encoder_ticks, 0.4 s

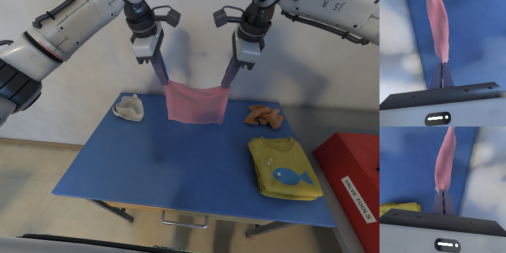R joints 105 20 -92 71 -83 81 -40, 600 -71 1040, 23 15 -96, 97 0 24, 4. L joints 88 26 -65 75 76 -99 -46, 601 143 1040, 23 -12 -97, -97 0 -23, 4. Torso joints 351. Base. Head 6 49. Camera 148 8 1317, 66 7 -75, 10 -99 0
3237,2279,996,2857,1104,2975,1595,4,3051,2345,1312,2900,2918,923,1528,4,351,0,0,2048,2114,2602

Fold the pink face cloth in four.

3206,2311,968,2933,1038,2906,1642,0,2993,2387,1299,2985,2865,987,1556,0,351,0,0,2048,2112,2602
